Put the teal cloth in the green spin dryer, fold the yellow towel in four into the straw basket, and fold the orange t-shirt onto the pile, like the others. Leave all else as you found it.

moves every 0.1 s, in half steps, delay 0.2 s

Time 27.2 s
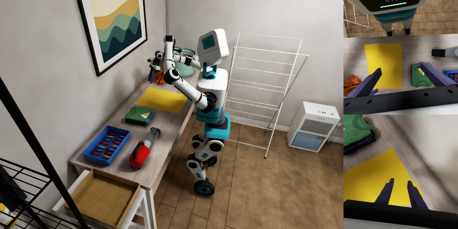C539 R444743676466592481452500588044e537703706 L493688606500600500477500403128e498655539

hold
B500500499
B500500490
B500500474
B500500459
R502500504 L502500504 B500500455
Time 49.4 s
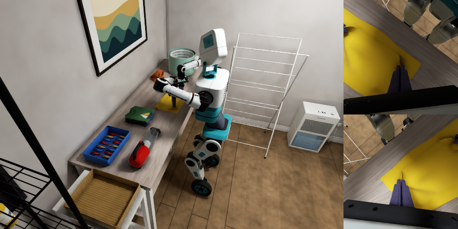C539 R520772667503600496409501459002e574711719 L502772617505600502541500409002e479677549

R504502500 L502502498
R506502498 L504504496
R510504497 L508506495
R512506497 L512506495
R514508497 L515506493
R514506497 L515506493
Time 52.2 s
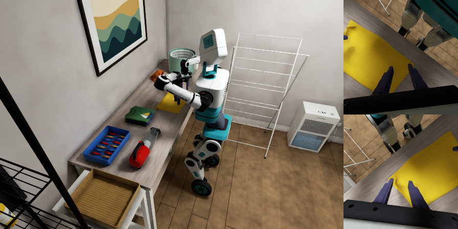C539 R527759665502600496409500459048e577705720 L509759614505600502541500409048e481671545

hold
R500500500500500500497 L500500500500500500497
hold
hold
R502510502500496500500
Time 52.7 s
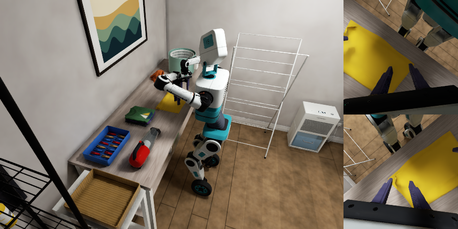C539 R527759665502600496409500459053e577705720 L509759614505600502541500409050e481671545

R504518502500494500500
R506526502502492500500
R508532505504492502500
R508534505504490502500
R508534505502490502500
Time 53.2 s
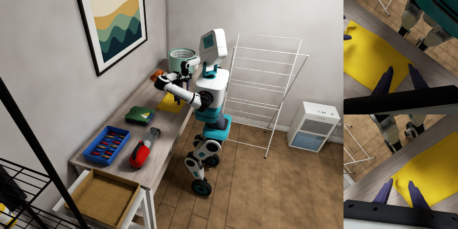C539 R528765666502600498411500454050e579707721 L509759614505600502541500409050e481671545

R508534507502492502500
R508534507502492502500
R510530507
R514528507500498500500
R519518511
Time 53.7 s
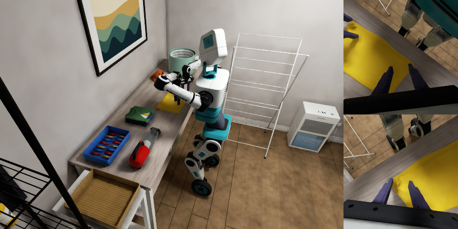C539 R530774668500600499415500447050e583710721 L509759614505600502541500409050e481671545

R525508516
R527502518
R529500520
R529500520
R529500520
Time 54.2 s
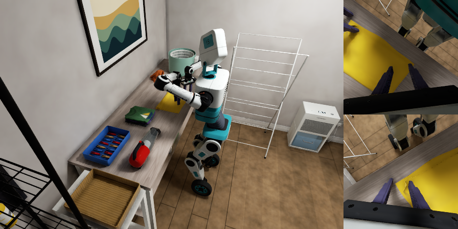C539 R537776672500600499415500447050e593710722 L509759614505600502541500409050e481671545

R529500520
R529498518
R521492513
R511484509
R500476502
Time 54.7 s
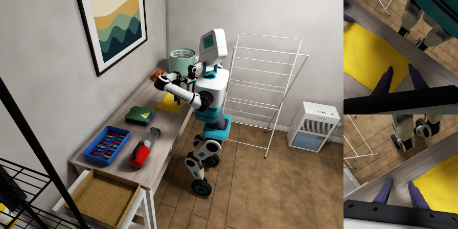C539 R544776676500600499415500447050e605707721 L509759614505600502541500409050e481671545

R492470497
R488468495
R490468495
R492474495
R492480495
